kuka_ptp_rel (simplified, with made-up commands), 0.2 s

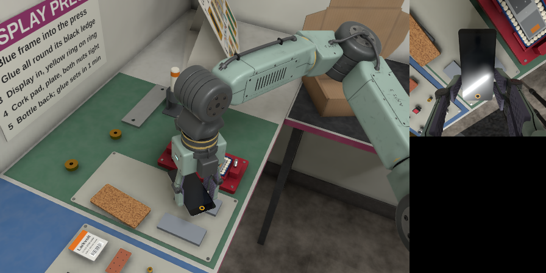R joints 38 106 -78 117 109 -93 -77, 608 167 75, 0 0 -100, -38 -93 0, 56. Torso joints 574. Base. Camera 323 516 661, 45 -57 -69, -75 -66 6

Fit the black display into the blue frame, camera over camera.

PTP_REL {A1 1.73, A2 2.10, A3 -0.79, A4 -1.42, A5 1.29, A6 0.81, A7 14.08}
GRIP(50.9)
